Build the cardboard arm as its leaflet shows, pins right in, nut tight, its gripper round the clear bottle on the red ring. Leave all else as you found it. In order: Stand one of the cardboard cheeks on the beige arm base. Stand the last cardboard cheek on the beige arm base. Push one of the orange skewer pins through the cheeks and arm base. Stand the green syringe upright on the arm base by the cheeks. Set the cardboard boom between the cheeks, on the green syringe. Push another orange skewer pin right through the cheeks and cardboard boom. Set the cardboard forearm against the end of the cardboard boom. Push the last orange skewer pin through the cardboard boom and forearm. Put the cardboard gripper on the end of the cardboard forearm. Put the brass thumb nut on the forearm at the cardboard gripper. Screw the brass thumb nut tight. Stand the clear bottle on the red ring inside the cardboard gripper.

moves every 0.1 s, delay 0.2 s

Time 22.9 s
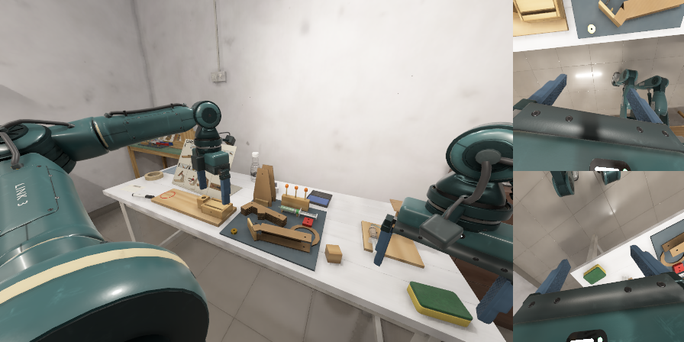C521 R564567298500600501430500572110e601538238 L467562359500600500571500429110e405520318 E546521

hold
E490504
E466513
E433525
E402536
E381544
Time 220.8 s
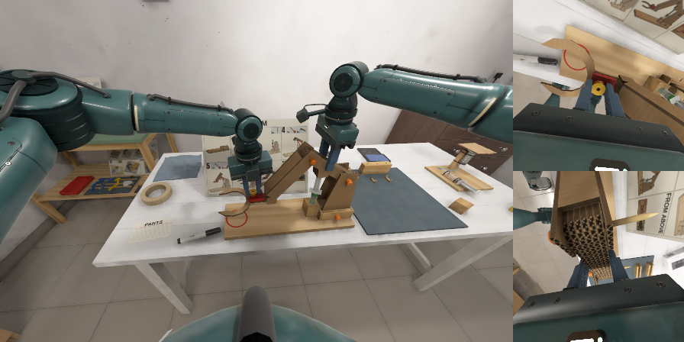C538 R546573350502600501485499599035e598525296 L495595342506600503599493511023e426522308 E500538

L499501500504558501500e496508501
L499501499504559500500
L499501499504558501500e498506501
L499501500504558501500
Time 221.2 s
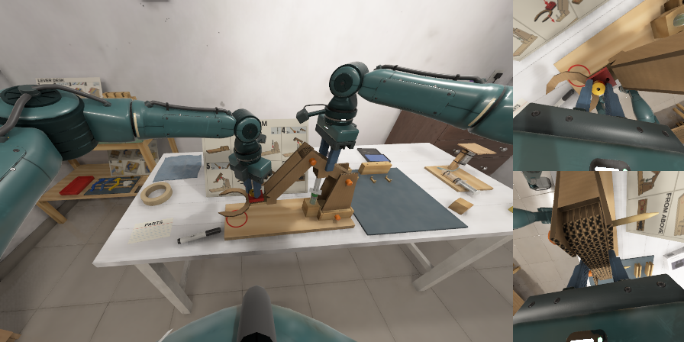C538 R546573350502600502485499599035e598525297 L495595342507600502571496430022e425525308 E500538

L499501500504558501500e497506500
L498501500505557500500
L498501500505558500500
L498501500504558501500e500505501
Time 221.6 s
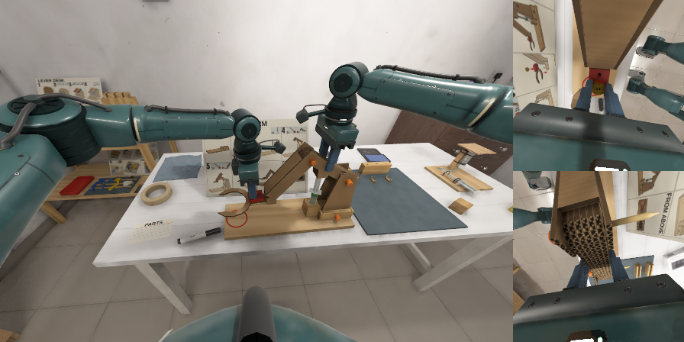C538 R546573350502600502485499599035e598525297 L495595342508600501490501401022e424528309 E500538

L498502500504557501500
L498502500505558500500e498504500
L497502501505558500500
L497501501505558501500
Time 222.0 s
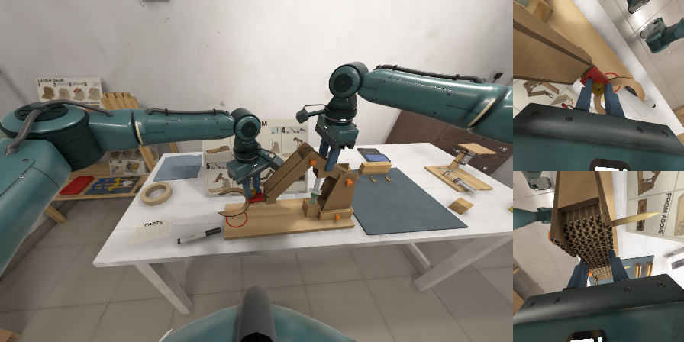C538 R546573350502600502485499599035e598525297 L495595342507600499417506445022e423532309 E500538

L498501501504559501500e499504500
L498502501504557500500
L498502501504549500514e499501500
L498501500501509500512
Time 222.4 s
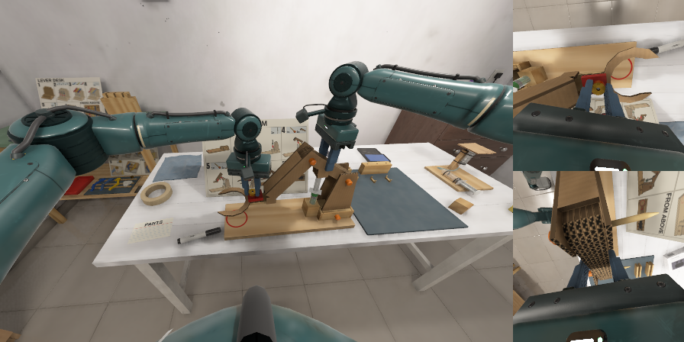C538 R546573350502600501485499599035e598525297 L495595342506600500405506531022e424533309 E500538

L500500500498466499500
L501499500496446499500e498497499
L501500499496443499500
L501500499496441500500e500494499
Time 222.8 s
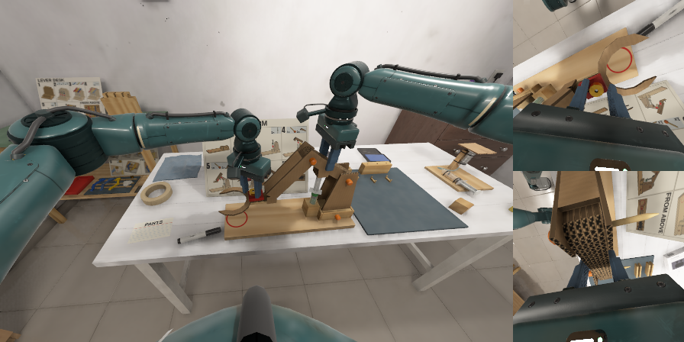C538 R546573350502600502485499599035e598525296 L494595342506600500410505544034e423534309 E500538

L500500500496442500500
L501500500496442499500e500493499
L501500500496441499500
L500500500496441500500
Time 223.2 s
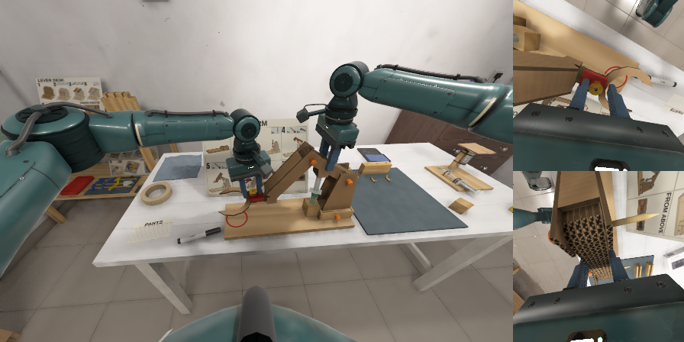C538 R546573350502600502485499599035e598525296 L495595342507600500409506459034e423532309 E500538

L501500500496443499500e501493499
L501500500496443499500
L501499500496442499500
L500500501496442500500e503492499
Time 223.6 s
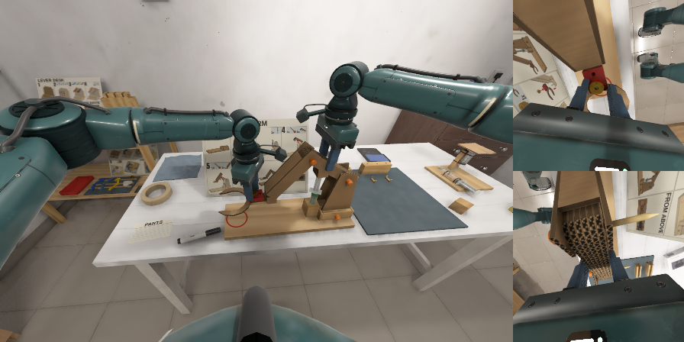C538 R546573350502600502485499599035e598525296 L495596342508600501474503403034e423529309 E500538

L500500501496442500500
L501499501496443499500e503492499
L500500500496442499500
L500500501496442499500e503491498
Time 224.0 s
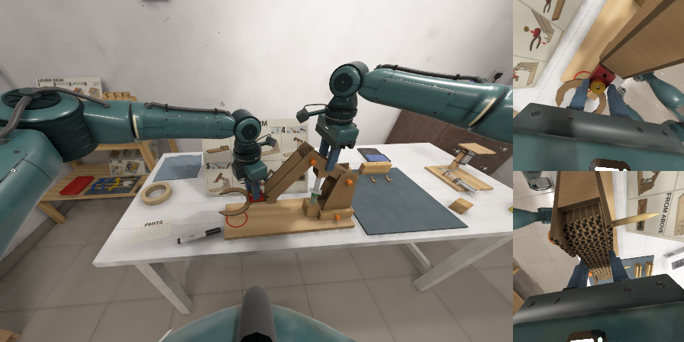C538 R546573350502600502485499599035e598525297 L495596342507600503559498419034e424526308 E500538

L500500500496443499500
L500499501496442499500e505490498
L499500501496441499500
L499500500496443499500e505490498
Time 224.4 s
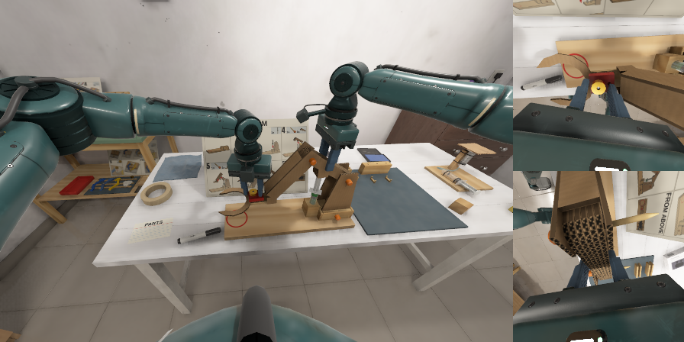C538 R546573350502600502485499599035e598525296 L495596342506600503600494493034e426522308 E500538

L500500499496443499500
L500500500496442499500
L499500500496442499500e506489497
L499500500496442499500
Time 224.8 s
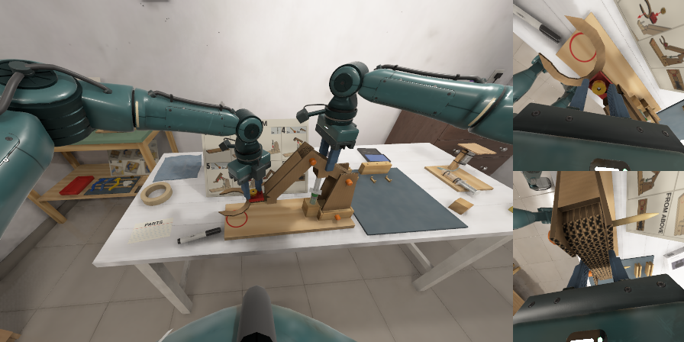C538 R546573350502600502485499599035e598525297 L495596342505600502568495573034e428518307 E500538

L500500500496446499500
L500500499497466500500
hold
L500500500
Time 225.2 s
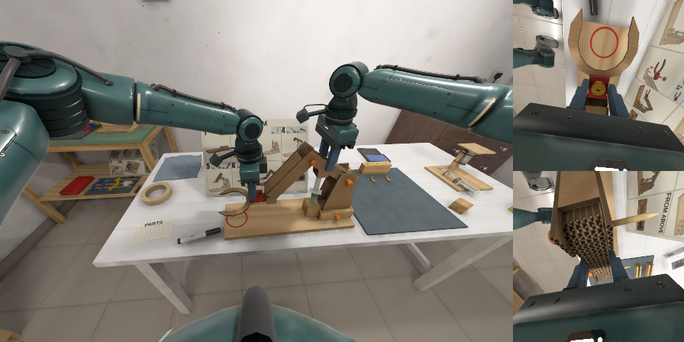C538 R546573350502600502485499599035e598525297 L495596342505600501488500599034e431514306 E500538

hold
L500500500500504500466
L500500500502524500500e498501500
L500500501504546500500
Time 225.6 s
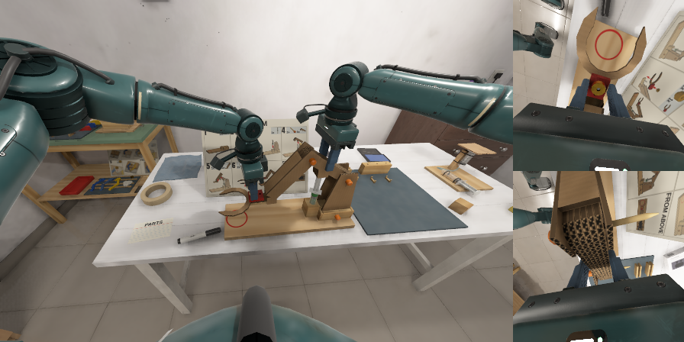C538 R546573350502600502485499599035e598525296 L495596342505600501478500598034e431514306 E500538

L500500501504557500500
L500500500504559501500e494510503
L500500500504558501500
L501500500504557500500e494509502
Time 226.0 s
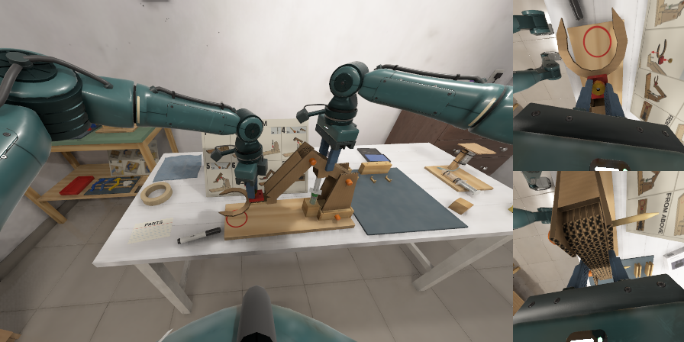C538 R546573350502600502485499599035e598525296 L495596342505600502535497594022e429517307 E500538

L500501500504558500500
L500500499504559500500e494508501
L500500499504558500500
L500500500505557500500e494508501
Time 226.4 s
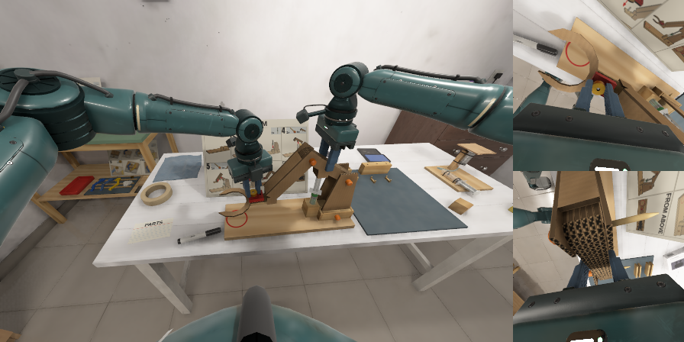C538 R546573350502600502485499599035e598525296 L495596342505600502595494532022e427521308 E500538

L500501500504558500500
L499501499504558500500e496507501
L499501499504558500500
L499500499504558501500
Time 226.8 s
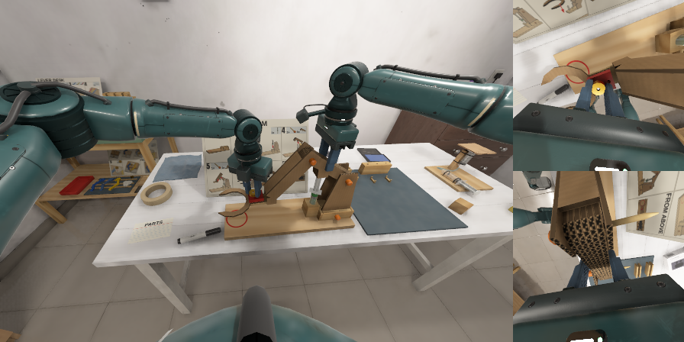C538 R546573350502600502485499599035e598525297 L495596342507600502584496446022e425525308 E500538

L498501500504557501500e496506500
L498501500505558501500
L498501500505559501500
L498502500504558501500e497506500
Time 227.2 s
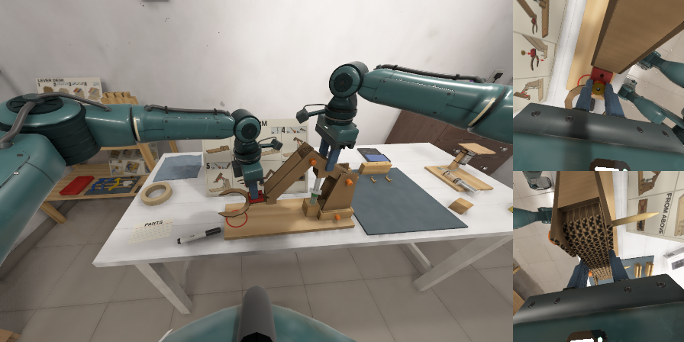C538 R546573350502600501485499599035e598525297 L495595342508600501513500401022e424528309 E500538

L498502500504558501500
L498502500504558501500e499503500
L498502500504558500500
L497502501505558500500
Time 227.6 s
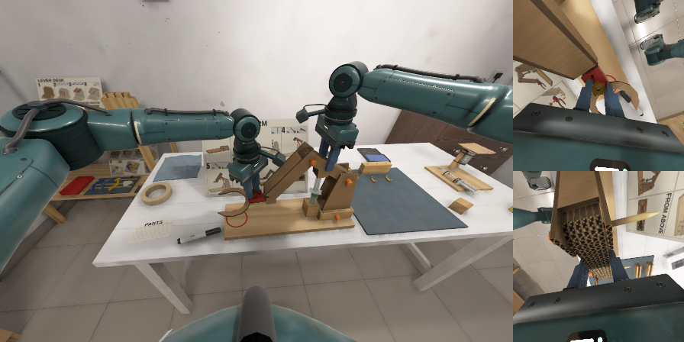C538 R546573350502600502485499599035e598525297 L495595342508600500431505428022e423531309 E500538

L497502501505558500500e500504501
L498501501504557501500
L498501501504557501500
L498502501504549500514e498504500
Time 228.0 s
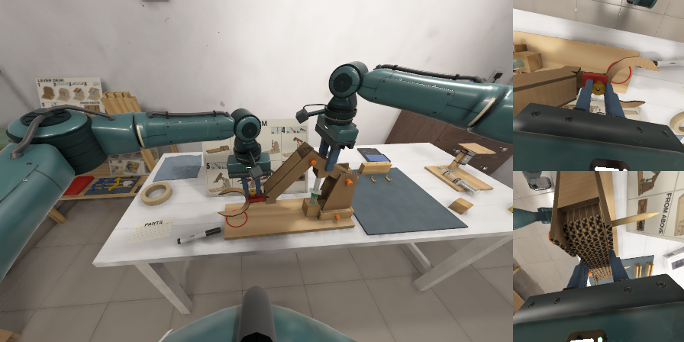C538 R546573350502600502485499599035e598525297 L495596342507600499401507509022e423533309 E500538

L498502501501509500512
L499501500498466499500e498495499
L501500499496445499500
L501499499496442499500
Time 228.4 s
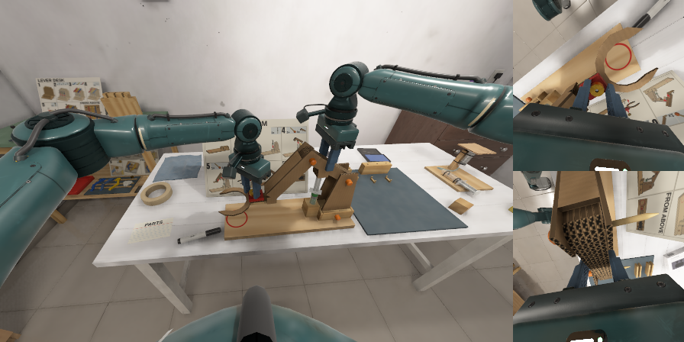C538 R546573350502600502486499599035e598525296 L494596342505600500421504561033e424535310 E500538

L501500499496442499500e499495499
L500500500496443500500
L501499500496442500500
L501499500496442499500e500493499
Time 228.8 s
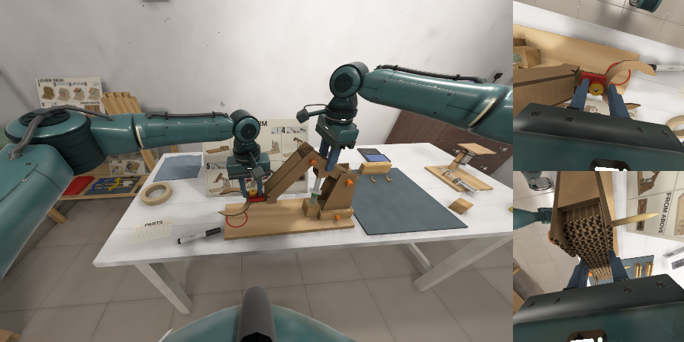C538 R546573350502600502485499599035e598525296 L495596342507600500402507480034e423533309 E500538

L501500500496441499500
L501500500496441500500
L501500500496443500500e502493499
L500500500496442499500
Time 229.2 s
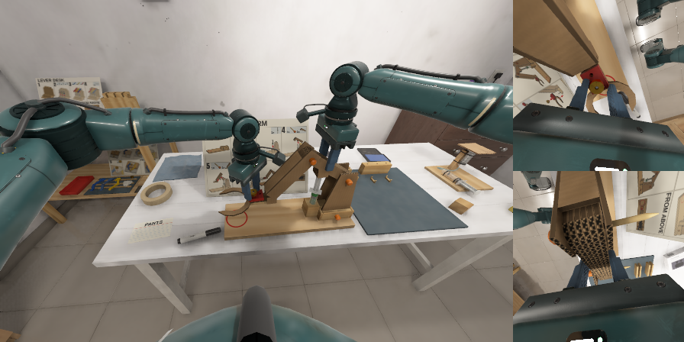C538 R546573350502600502485499599035e598525297 L495596342508600501454504411034e423530309 E500538

L500500500496442499500e502492499
L500500501496442499500
L501499501496442499500e503492499
L500500501495441499500
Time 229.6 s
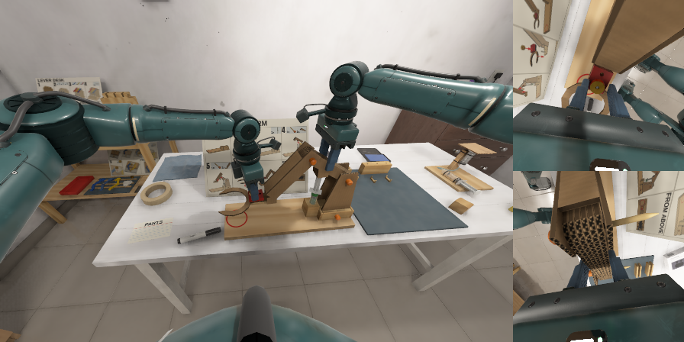C538 R546573350502600502485499599035e598525296 L495596342508600502539499408034e424527308 E500538

L500500501496443499500e505491499
L500500501496442500500
L500500500496442499500
L499500500496442499500e504491498
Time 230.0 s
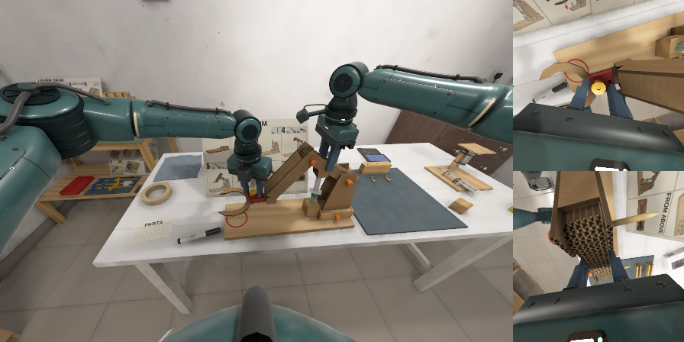C538 R546573350502600502485499599035e598525297 L495596342507600503596494472034e425524308 E500538

L499500500496442499500
L500499501496443499500e506490498
L499500500496443499500
L499500500496442499500e506490498
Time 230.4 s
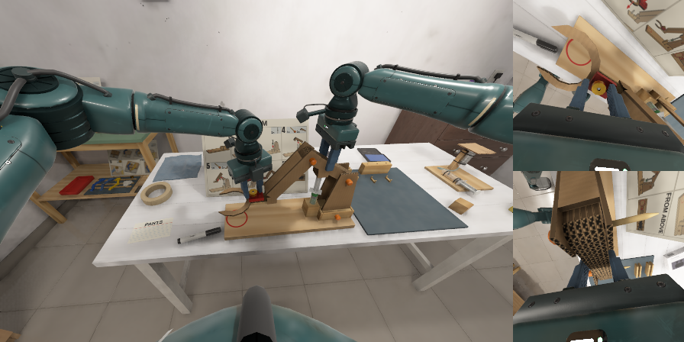C538 R546573350502600502485499599035e598525297 L495596342506600503582494557034e427520307 E500538

L500500499495443499500
L500500499496446500500e507490497
L500500500498466500500
hold
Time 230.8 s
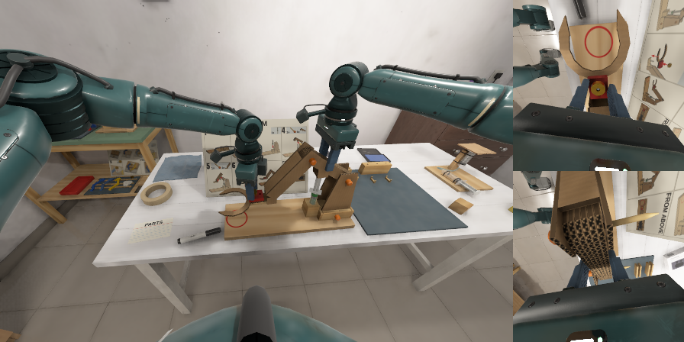C538 R546573350502600502485499599035e598525297 L495596342505600501508499600034e430516306 E500538

L499500500
L499500500500500500500
L500500500
L500500500500504500466
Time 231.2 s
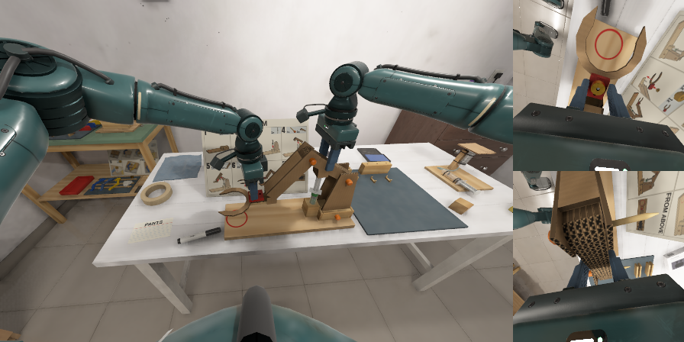C538 R546573350502600502485499599035e598525296 L495596342505600501478500598034e431514306 E500538

L500500500501523500500
L500500500503542500500e496506502
L500501501504550501500
L501501500504552501500
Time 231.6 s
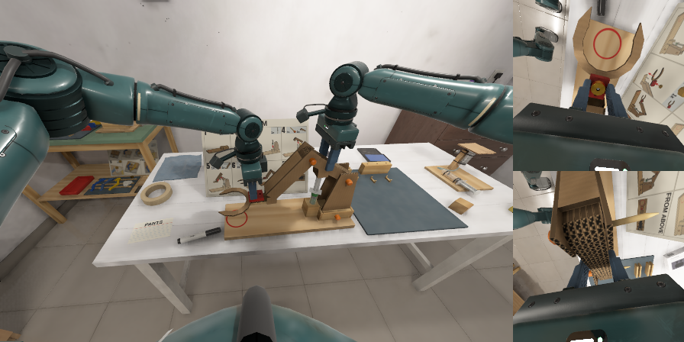C538 R546573350502600502485499599035e598525297 L495596342505600501493500600025e430515306 E500538

L500500500504553500500e496509503
L500500500504552500500
L500500500504553501500
L500500500504553500500e496508502
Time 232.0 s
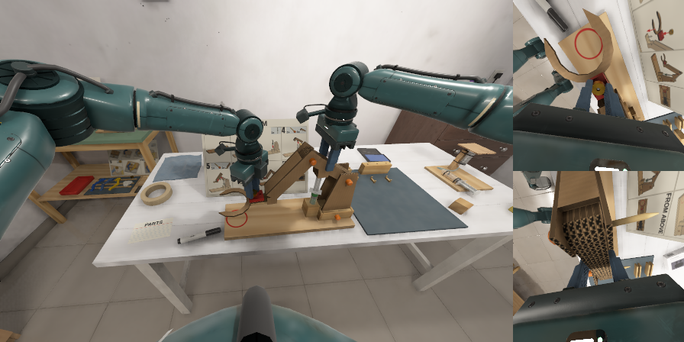C538 R546573350502600502485499599035e598525296 L495596342505600502565495576022e428519307 E500538

L500501500504552500500
L500500499504552500500
L500500499504553500500e495507501
L500501500504553500500
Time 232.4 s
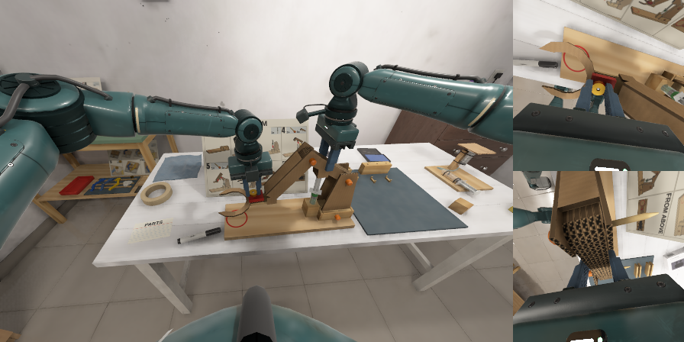C538 R546573350502600502485499599035e598525297 L495596342506600503600494506022e426522308 E500538

L500501499504552500500
L499501499504551501500e498506501
L498501500504552501500
L498501500504553501500e499505501
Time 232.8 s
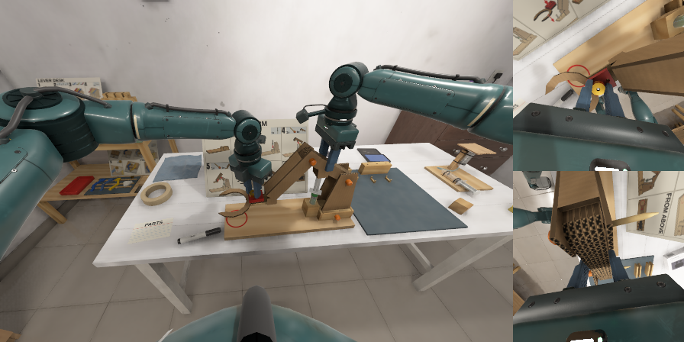C538 R546573350502600501485499599035e598525297 L496596342508600503573496432022e424527308 E500538

L498501500504553501500
L498501500504551501500
L498502500503545501500e498504500
L498502500503539501500
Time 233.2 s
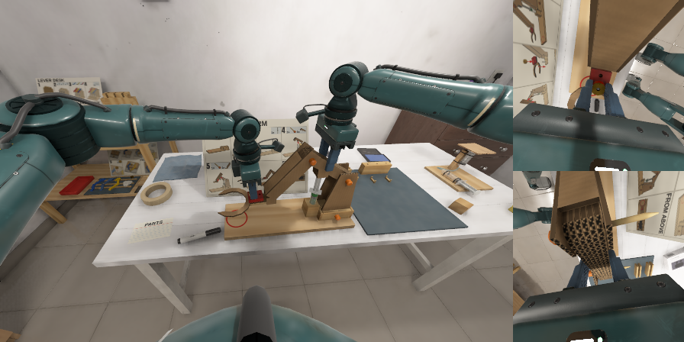C538 R546573350502600501485499599035e598525297 L495596342508600502502501400022e423529309 E500538

L498502500503536501500
L498502500503535501500
L498502500503535501500e499502500
L497501500503533501500
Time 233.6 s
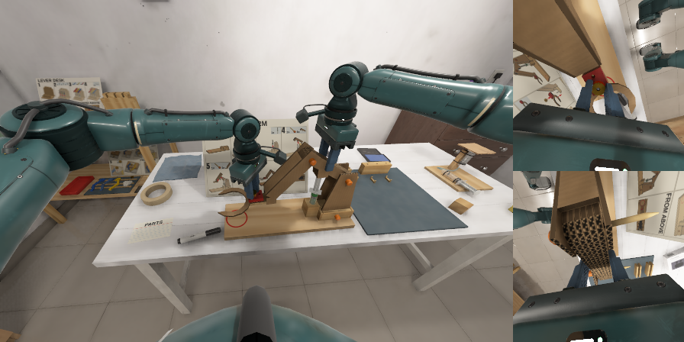C538 R546573350502600502485499599035e598525297 L495596342508600500443505418022e423531309 E500538

R500500500 L500500500500497500500
hold
hold
hold
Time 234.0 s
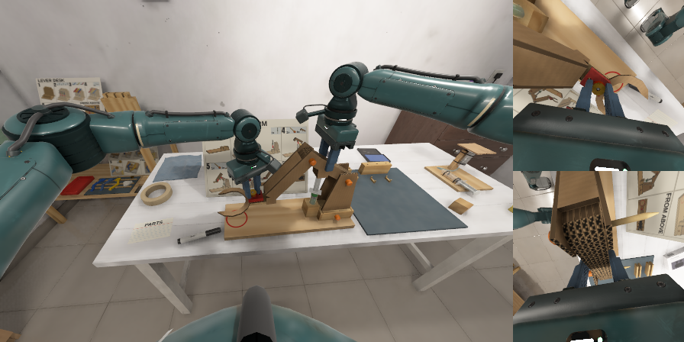C538 R546573350502600502485499599035e598525297 L495596342508600500421506439022e423532309 E500538

hold
L498501500500505500500
L497502500501511500500
L497502500501516500500
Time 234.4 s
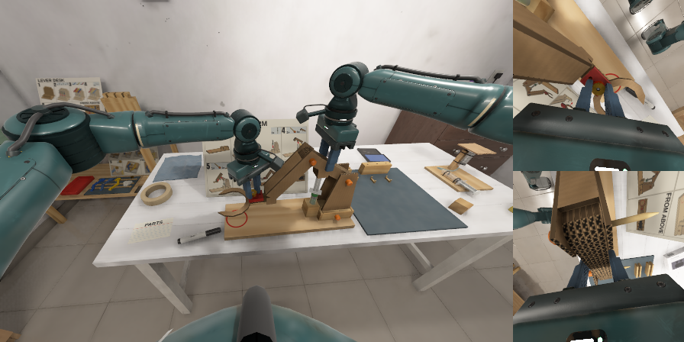C538 R546573350502600502485499599035e598525296 L495596342508600500424506435022e423532309 E500538

L498502500501518501500
L498502500502518501500
L498502500502518500500e500498500
L497502500501514500500
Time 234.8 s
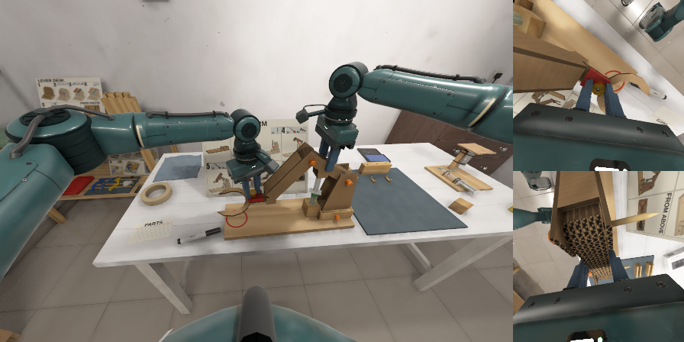C538 R546573350502600502485499599035e598525297 L495596342508600499411506454022e423533309 E500538

L498502500501510500500
L498502500501508501500
L498502500501507501500
L498502500501507500500
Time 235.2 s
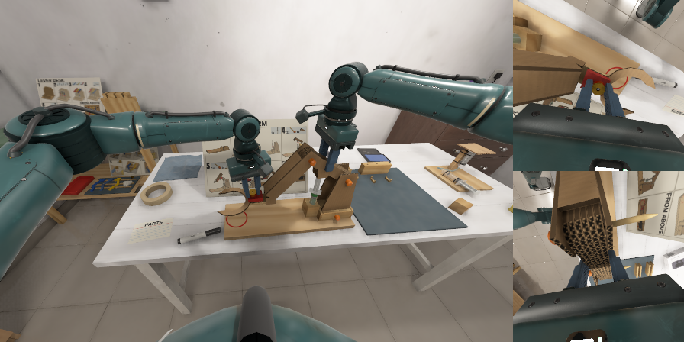C538 R546573350502600502486499599035e598525297 L495596342507600499405507471022e423533309 E500538

L498502500501507500500
L498502500500507500500
L498502500500508500500
L498502499501508500500
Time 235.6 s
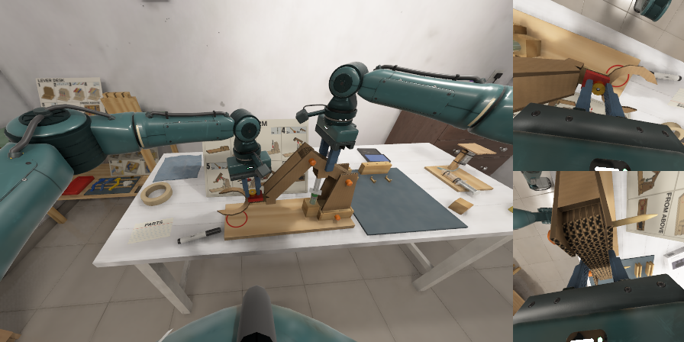C538 R546573350502600502486499599035e598525297 L495596342507600500402507479022e423533309 E500538

L498502499501507500500
R500500500500500500500 L500500500500498500500
L500500501499496500500
hold
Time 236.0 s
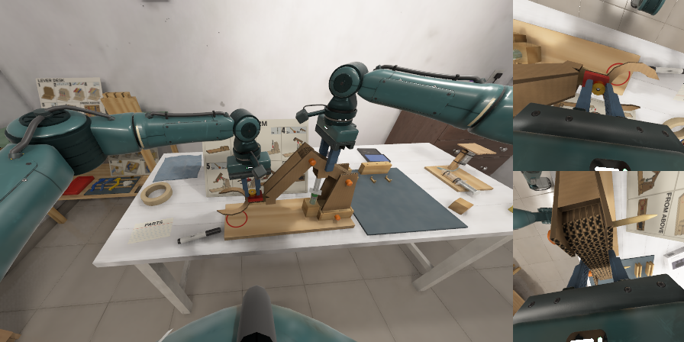C538 R546573350502600502486499599035e598525297 L495596342507600500401507487022e423533309 E500538

hold
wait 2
R500500500500500500525 L500500500500500500522
hold
hold
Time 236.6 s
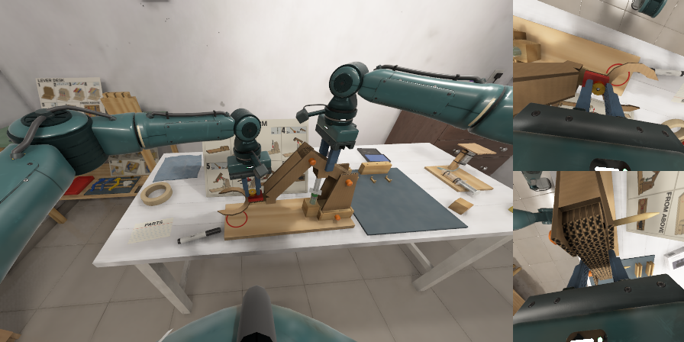C538 R546573350502600501486499599035e598525296 L495596342507600499402507484022e423533309 E500538

hold
hold
hold
R499499500 L500499500
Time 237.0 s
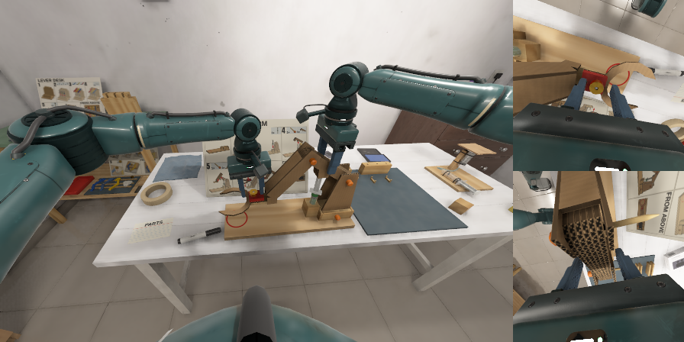C538 R546573350502600501486499599060e598525296 L495596342507600499402507484044e424533309 E500538

R499492500 L500492500
R500483500 L499483499
R501473502501501501500 L496472498
R502468505501504503504 L489466497
R505472511502510508500 L476468493e477482490
